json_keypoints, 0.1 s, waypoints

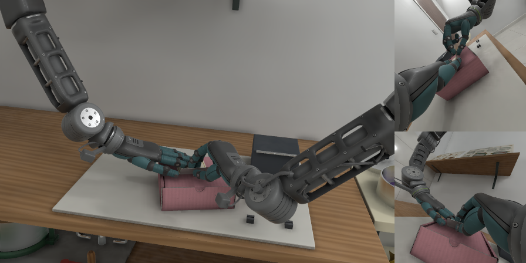R 63 84 92, 42 67 -61, 59 31 74, 0, tips 13 38 124, 23 53 125, 7 53 125, -10 44 56. L 71 187 22, 20 -20 -96, -40 88 -26, 33, tips 56 -104 74, 26 -147 93, 3 -157 98, -18 -146 96. Base. Camera -695 -104 497, 90 23 -38, 27 -96 5
{"right": {"points": [11.9, 4.3, 166.0, 56.5, 81.3, 84.8, 68.6, 87.6, 100.0], "thumb": [12.9, 37.7, 123.8], "index": [23.3, 53.4, 124.6], "middle": [6.6, 52.7, 125.4], "ring": [-10.1, 43.5, 55.9]}, "left": {"points": [47.7, 210.2, 137.4, 60.5, 209.9, 15.2, 81.8, 163.4, 29.1], "thumb": [55.8, -103.7, 74.1], "index": [25.7, -146.9, 92.7], "middle": [3.4, -156.6, 98.0], "ring": [-18.4, -146.2, 95.8]}, "base": [0.0, 0.0, 0.000]}

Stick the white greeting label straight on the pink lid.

{"right": {"points": [14.0, 4.1, 168.6, 54.5, 78.8, 82.2, 74.9, 89.5, 107.8], "thumb": [15.0, 29.5, 123.9], "index": [23.4, 59.7, 124.6], "middle": [6.7, 61.0, 125.5], "ring": [-10.1, 41.0, 60.9]}, "left": {"points": [51.8, 206.3, 131.3, 63.4, 205.3, 10.4, 78.8, 171.9, 18.0], "thumb": [55.8, -103.7, 74.2], "index": [27.8, -139.3, 101.2], "middle": [4.1, -150.7, 105.0], "ring": [-17.6, -145.7, 94.0]}, "base": [0.0, 0.3, 0.001]}
